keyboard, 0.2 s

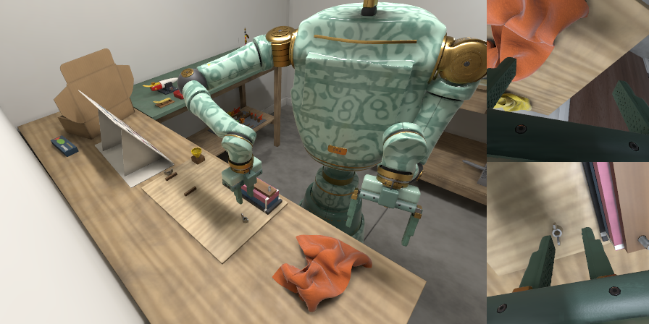R -36 585 568, 1 100 1, 78 -1 63, 32. L 276 534 387, -20 91 -37, 88 0 -48, 110. Base. Camera 677, -4 62 78, 100 7 0

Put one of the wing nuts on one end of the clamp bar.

R> a3 f18 s16 e1
